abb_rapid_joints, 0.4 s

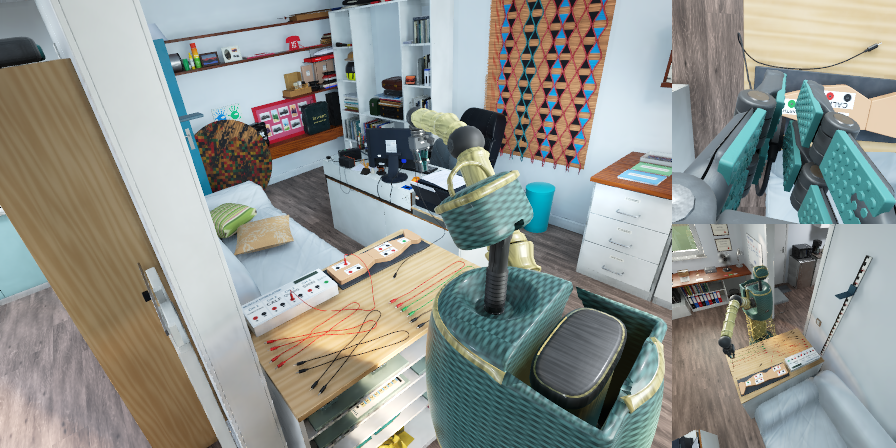R joints 139 24 -23 49 -3 -93 -12, 773 -693 1289, -15 6 -99, 36 93 0, 11. Torso joints 649. Base. Camera -257 654 1954, 69 -54 -48, -66 -74 -13
MoveAbsJ [139.1,23.9,-23.2,49.4,-3.3,-93.5,-11.6], vmax, fine, tool0;
g_MoveTo 10.9;
Set_torso [649.4];
Set_base [0.0,0.0,0.0];

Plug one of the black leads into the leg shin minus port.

MoveAbsJ [133.8,24.1,-23.4,49.6,1.9,-82.5,4.9], vmax, fine, tool0;
g_MoveTo 0.0;
Set_base [0.1,0.0,0.0];
